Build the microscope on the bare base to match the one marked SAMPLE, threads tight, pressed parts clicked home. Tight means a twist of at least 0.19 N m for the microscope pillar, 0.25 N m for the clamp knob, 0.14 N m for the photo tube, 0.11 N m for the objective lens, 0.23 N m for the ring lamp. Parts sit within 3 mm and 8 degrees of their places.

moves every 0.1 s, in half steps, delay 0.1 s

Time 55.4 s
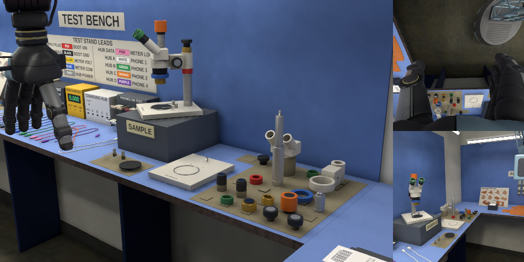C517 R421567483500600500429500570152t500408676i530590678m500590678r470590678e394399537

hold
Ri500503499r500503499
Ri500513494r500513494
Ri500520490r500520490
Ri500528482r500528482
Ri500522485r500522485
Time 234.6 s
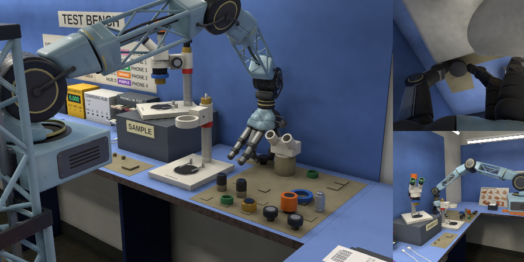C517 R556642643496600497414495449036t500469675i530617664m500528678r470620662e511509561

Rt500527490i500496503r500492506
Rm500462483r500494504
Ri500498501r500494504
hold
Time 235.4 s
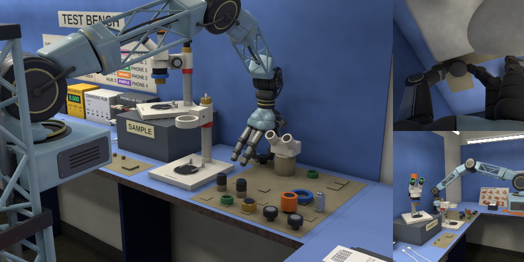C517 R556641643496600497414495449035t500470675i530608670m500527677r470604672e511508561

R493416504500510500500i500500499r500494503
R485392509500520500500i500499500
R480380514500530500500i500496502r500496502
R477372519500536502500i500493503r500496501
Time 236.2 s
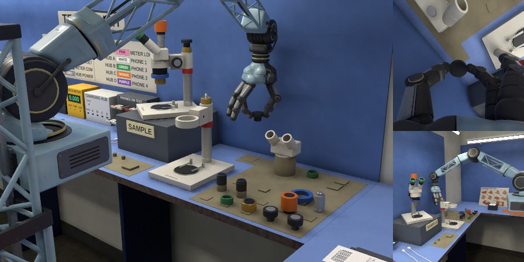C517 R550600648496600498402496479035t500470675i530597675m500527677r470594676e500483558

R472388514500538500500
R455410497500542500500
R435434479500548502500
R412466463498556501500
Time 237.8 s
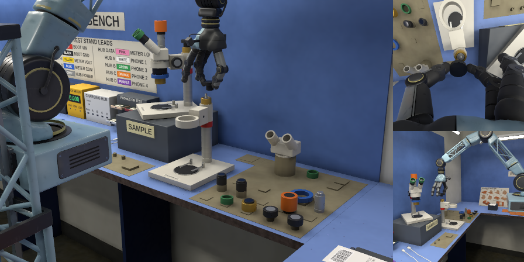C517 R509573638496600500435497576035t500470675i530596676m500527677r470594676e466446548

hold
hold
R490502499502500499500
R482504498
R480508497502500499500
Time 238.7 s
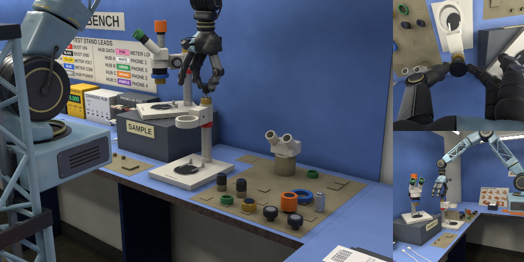C517 R506575638497600501435497576035t500470675i530596676m500527677r470594676e464445548

hold
hold
R498500501
hold
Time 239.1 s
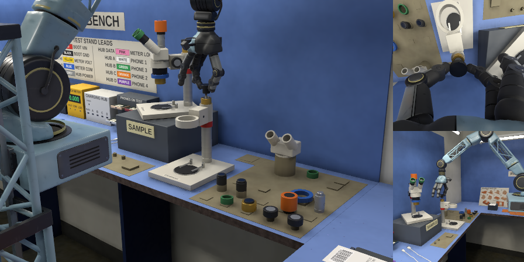C517 R506575638497600502435497576035t500470675i530596676m500527677r470594676e464445548

R498502500
R500502498
R500502498
R500504498
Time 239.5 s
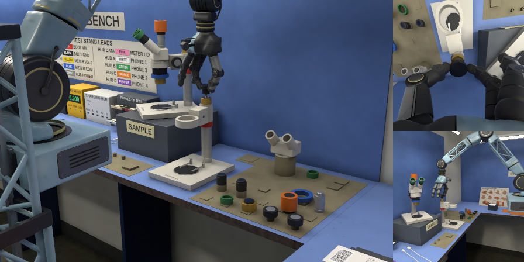C517 R506576638497600502435497576035t500470675i530596676m500527677r470594676e464445548

R500506500
hold
hold
hold
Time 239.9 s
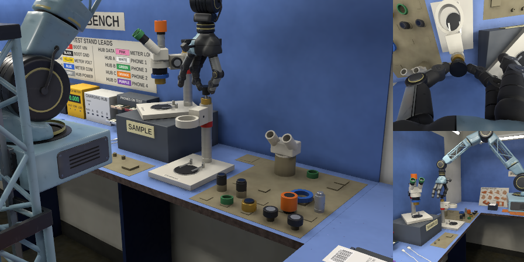C517 R506577638497600502435497576035t500470675i530596676m500527677r470594676e465446548

R500506500
R500510500500506500500
R500510500500538500500t500523492i500499501m500465485
R500502500500572500500t500522493m500467487
R500500500500592500500t500520493m500469488
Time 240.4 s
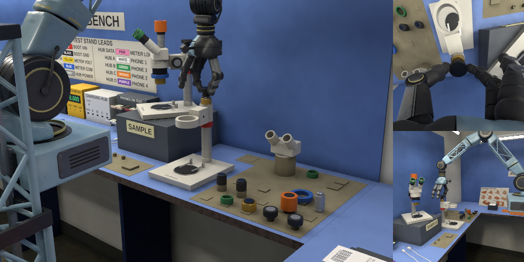C517 R506578638497600502443497582035t500470675i530596676m500528677r470594676e464446550

R500500500500594500500t500520494m500470489
R500500500500594500500t500519494m500471489
R500500500500594500500
R502500499500596500500t500518495m500472490
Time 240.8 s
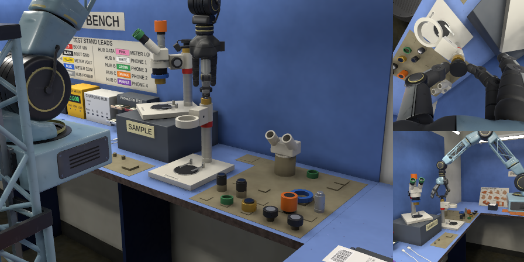C517 R506578638499600502505498600035t500470675i530595677m500528678r470594676e457445553

R502500499500596500500
R502500499500596500500t500517495m500473490
R502500499498594500500
R500500498498594500500t500516495m500475491
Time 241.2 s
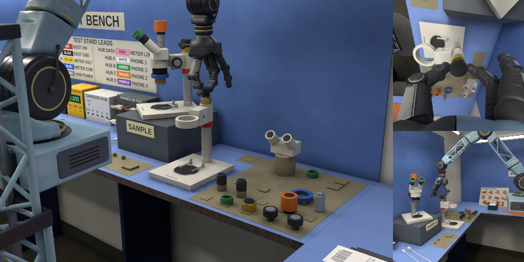C517 R506578638501600502567498574035t500470675i530595677m500528678r470594676e451445558

R500500498500594500500t500515495
R503500497500596500500m500476492
R503500497500598500500
R501500496498600500500
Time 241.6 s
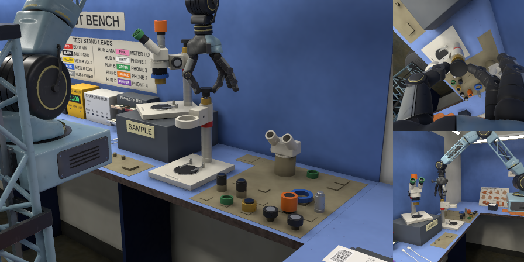C517 R506578639502600500599498516036t500469675i530595677m500528678r470594676e444446563

R501500496498600500500
R501502496500598500500
R501500496500598500500
R501500496500598500500
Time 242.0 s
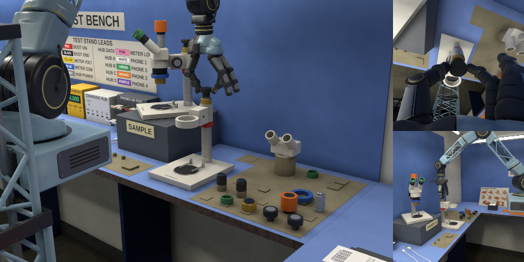C517 R507578639501600498586498448036t500469675i530595677m500528678r470594676e438448568

R499502496500600502500
R499502496500600502500t500514496m500479493
R499502496500600502500t500506499m500491498
R499502498498600500500t500501500m500501500
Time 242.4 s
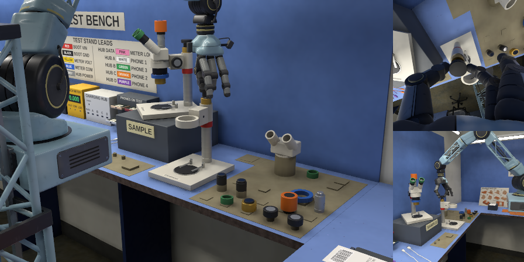C517 R507578638499600497531498405036t500469675i530595677m500527678r470594676e433451573

R499500498498552500500t500499500
R498502500500474500500m500501500
R500502498500416500500t500499500m500501500
R500500498500398500500t500498500i500502499m500502500r500502499
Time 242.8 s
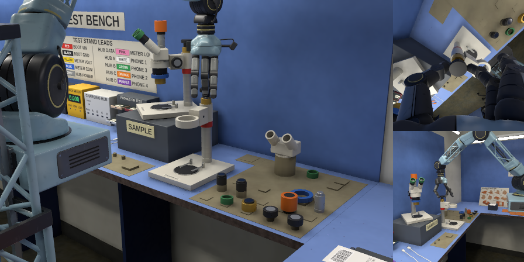C517 R507578638498600497499497400040t500467676i530595677m500529678r470594676e430453576

R498498500500396500500t500496500m500504500
R498500500500396500500t500496499
R500498500500398500500t500498500i500508496m500503500r500508497
R500500502500400500500i500517490m500502500r500518491
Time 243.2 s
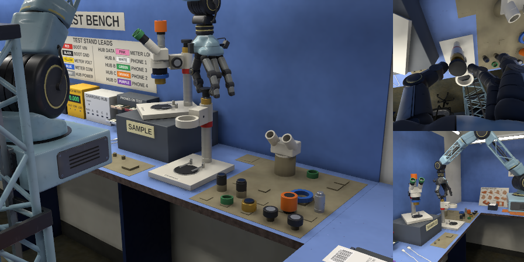C517 R507578638501600497573497431047t500463676i530596676m500533678r470596675e437449569

R500500502500402500500t500501500i500520488r500517490
R498500500500402500500i500516489r500516489
R500498498500402500500i500512490r500513490
R499500498500404500500i500506495r500510492
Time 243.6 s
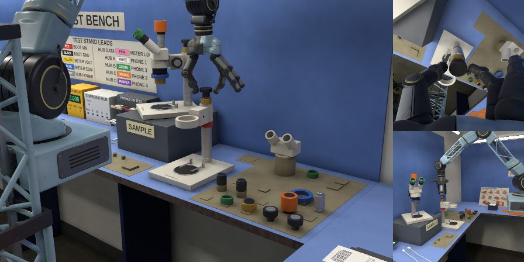C517 R506578638502600498599498486048t500463676i530617664m500534678r470614666e442447565

R500500500500404500500i500505496r500506495
R500498500502402500500i500505496
R500498500502404500500i500505496
R499500498500406500500r500501499
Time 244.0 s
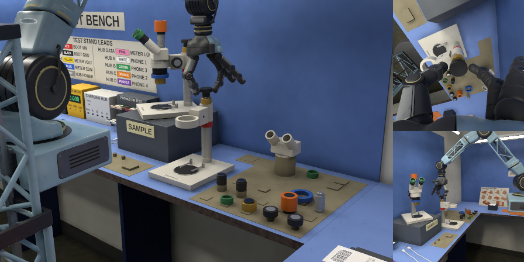C517 R506578638502600500585498553048t500463676i530621660m500534678r470624658e448445560

R498500500500406500500
R498500500500406500500i500503497
R500500498500408500500
R500500498500406500500
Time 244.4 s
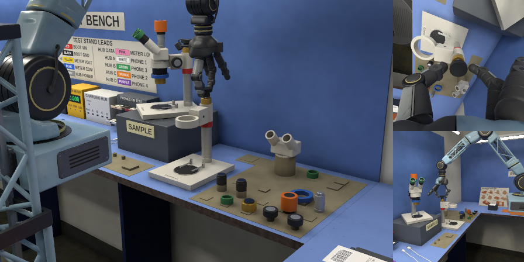C517 R506578638501600502525498597048t500463676i530623659m500534678r470624657e456444554

R500500500500404500500
R500500498500404500500e531506485
R500500498500404500500
R500500498498404500500
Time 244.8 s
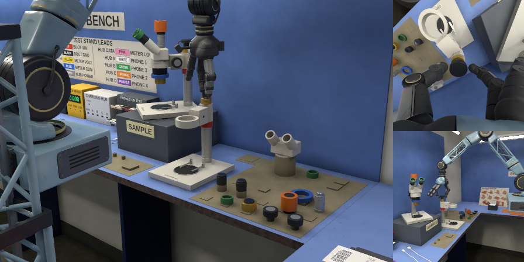C517 R506578638499600503466497594048t500463676i530622659m500534678r470624657e461445551

R502500499498404500500
R502500500500402500500
R500500500500402502500
R500500500500402502500
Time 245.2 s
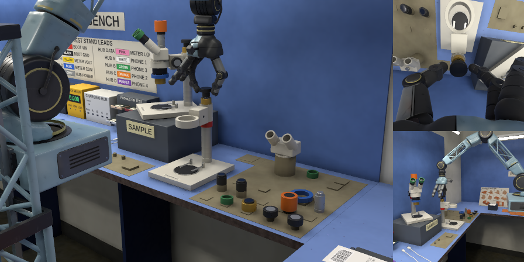C517 R506578638497600501414497551048t500463676i530622659m500534678r470624657e468447547

R502500500500404500500t500501500i500503498m500498500
R500500500500402500500t500505500m500495500
R500500500500400500500m500495500
R502500500500398500500t500505500m500495500
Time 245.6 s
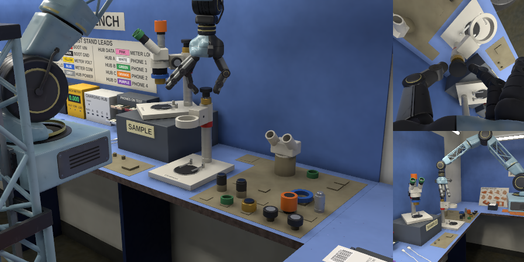C517 R506578638496600499402495483046t500464676i530623658m500533678r470624657e476450544

R502500500500398500500t500502499m500496499
R500502500500430500500t500511497i500495504m500483495r500495504
R498500500500504500500t500521493i500493506m500469487r500493506
R496500499500570500500t500527490i500492506m500462482r500492506
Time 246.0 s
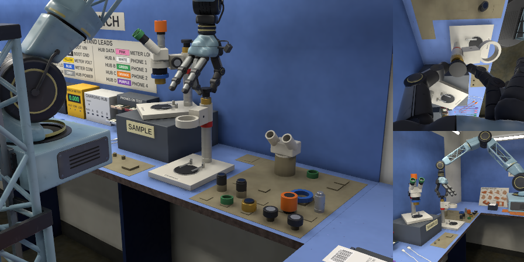C517 R506578637496600497433495426038t500467675i530624657m500528678r470624658e482453541

R496500501500600500500t500525491i500492506m500465484r500492506
R498498501500604500500t500525491i500492506m500465485r500492506
R498498500500602500500i500492505m500466486r500492505
R498498500500600500500t500524492i500492505r500492505
